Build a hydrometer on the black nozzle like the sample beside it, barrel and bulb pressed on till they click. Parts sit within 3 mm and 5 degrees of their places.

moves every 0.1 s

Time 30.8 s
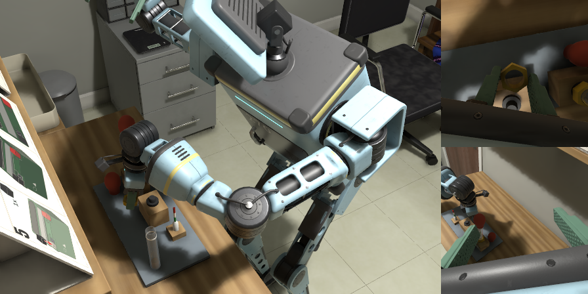C542 R429658553467542415410458514110e444703636 L443752478478597497487500599040e515719439

L534479508500498500500e509492483
L533491510500498499500e509488483
L522503507500498499500e507489487
L511512504e504498494
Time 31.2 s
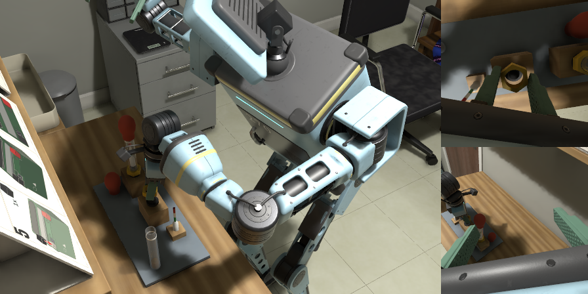C542 R429658553467542415410458514110e444703636 L454749482478597497484500599040e519715432

L503510501e502502498
hold
L500500500
hold
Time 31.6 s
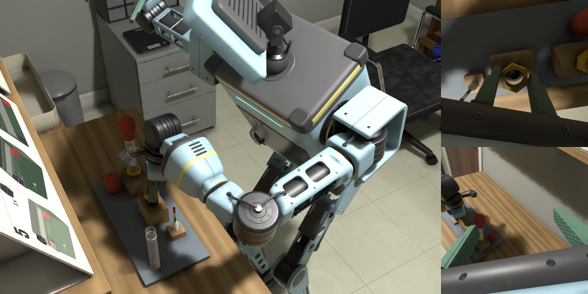C542 R429658553467542415410458514110e444703636 L454751482478598497484500599040e520715431

L500501500
L499503500
L499505500
L500508501
